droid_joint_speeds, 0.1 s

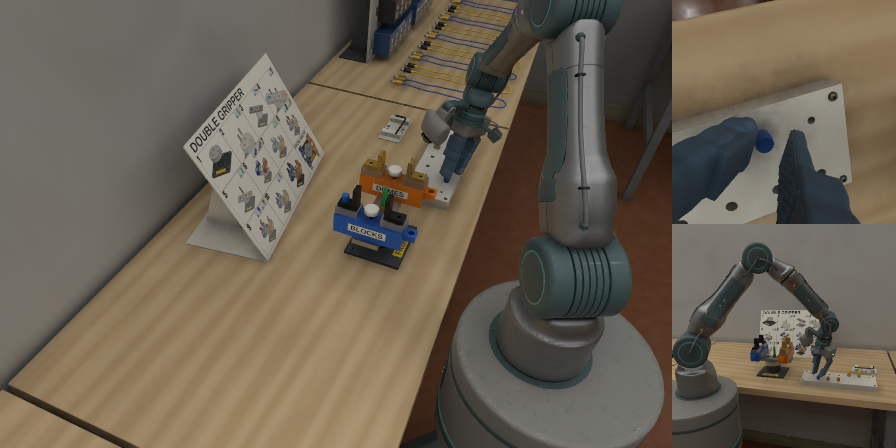R joints 51 34 104 16 52 -45, 392 -358 923, 8 25 -97, 28 92 26, 21. Torso joints 174. Base. Camera 11 661 1695, 42 -61 -67, -81 -59 3

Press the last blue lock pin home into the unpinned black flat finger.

[0.00, 0.01, -0.02, 0.00, 0.00, 0.00, 0.77, 0.000, 0.000, 0.000, 0.00]
